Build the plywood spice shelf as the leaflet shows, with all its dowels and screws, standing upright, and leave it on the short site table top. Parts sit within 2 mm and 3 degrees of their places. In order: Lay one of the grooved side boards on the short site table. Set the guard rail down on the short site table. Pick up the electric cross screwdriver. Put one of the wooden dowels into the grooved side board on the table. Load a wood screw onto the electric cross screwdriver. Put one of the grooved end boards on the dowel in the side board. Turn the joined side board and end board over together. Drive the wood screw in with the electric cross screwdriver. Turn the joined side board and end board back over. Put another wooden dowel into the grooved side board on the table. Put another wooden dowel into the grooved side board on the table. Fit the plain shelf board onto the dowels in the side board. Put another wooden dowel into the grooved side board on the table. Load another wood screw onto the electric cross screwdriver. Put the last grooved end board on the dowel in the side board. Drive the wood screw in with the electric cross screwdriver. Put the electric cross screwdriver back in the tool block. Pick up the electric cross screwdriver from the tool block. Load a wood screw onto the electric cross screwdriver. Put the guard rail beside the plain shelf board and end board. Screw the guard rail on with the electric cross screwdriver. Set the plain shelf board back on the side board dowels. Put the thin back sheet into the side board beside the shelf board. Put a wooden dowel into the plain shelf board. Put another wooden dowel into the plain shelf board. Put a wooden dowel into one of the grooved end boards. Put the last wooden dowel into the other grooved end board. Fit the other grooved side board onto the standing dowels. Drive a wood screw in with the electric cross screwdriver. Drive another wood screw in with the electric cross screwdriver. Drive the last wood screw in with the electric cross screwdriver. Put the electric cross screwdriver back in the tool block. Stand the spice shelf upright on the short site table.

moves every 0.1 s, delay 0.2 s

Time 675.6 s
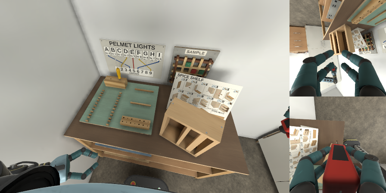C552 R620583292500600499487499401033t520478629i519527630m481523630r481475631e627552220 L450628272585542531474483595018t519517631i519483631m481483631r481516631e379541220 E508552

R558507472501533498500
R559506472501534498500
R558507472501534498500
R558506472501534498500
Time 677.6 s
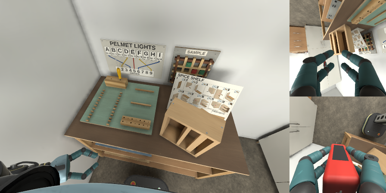C552 R686592262504600502401504487033t520478629i519527630m481523630r481475631e626554214 L450628272585542531474482595018t519517631i519483631m481483631r481516631e379542221 E508552

B502508541
B503510549
B503512556
B503513563
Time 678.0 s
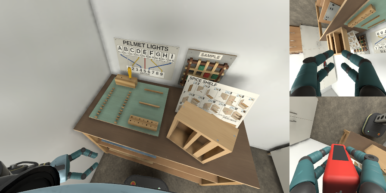C552 R686592262504600502401504487033t520478629i519527630m481523630r481475631e626554211 L450628272585542531474483595018t519517631i519483631m481483631r481516631e379542222 E508552

B503515570
B504516575
B504516578
B504517581
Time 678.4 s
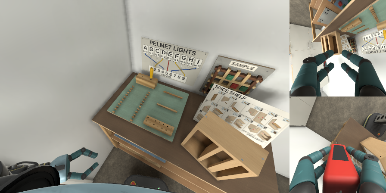C552 R686592262504600502401504487033t520478629i519527630m481523630r481475631e626554210 L450628272585542531474483595018t519517631i519483631m481483631r481516631e379542223 E508552

B504517583
B504518584
B504517583
B504517582
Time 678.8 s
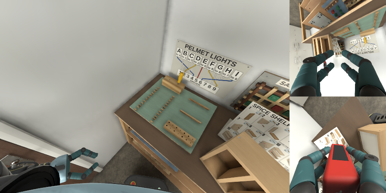C552 R686592262504600502401504487033t520478629i519527630m481523630r481475631e626554209 L450628272585542531474483595018t519517631i519483631m481483631r481516631e380541223 E508552

B504516579
B504516575
B504515570
B503513564
